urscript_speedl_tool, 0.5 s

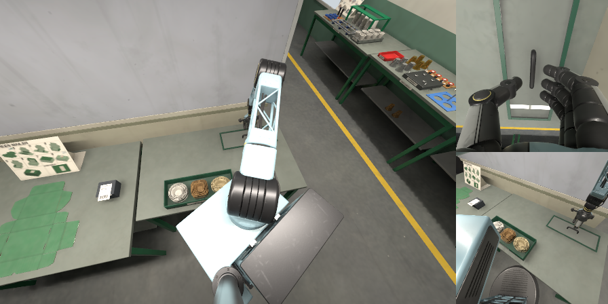R 179 1077 899, 0 100 0, -19 0 98, 38, tips 0 -32 176, 30 30 178, 0 29 178, -30 29 178. Base. Camera 1184, 0 85 53, 100 0 0

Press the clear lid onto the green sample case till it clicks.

speedl(in_tool([-0.003, 0.006, 0.059, -0.02, 0.01, 0.00]), a=5)
rq_move(208)
set_thumb([0.000, 0.011, -0.001])
set_index([0.000, -0.008, 0.000])
set_middle([0.000, -0.008, 0.000])
set_ring([0.000, -0.008, 0.000])
set_base([0.000, 0.000, 0.000])
